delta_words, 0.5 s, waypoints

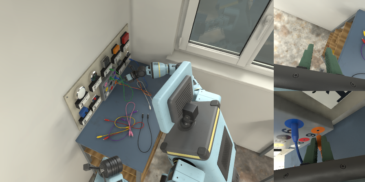R -124 1197 1053, -85 52 -10, 31 64 70, 11. L -177 986 269, -41 91 9, 25 1 97, 28. Base. Camera 1279, 1 78 63, 100 -1 0

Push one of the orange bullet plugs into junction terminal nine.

R left 19 away 8 tipaway 0 close 10 L right 0 B500500500
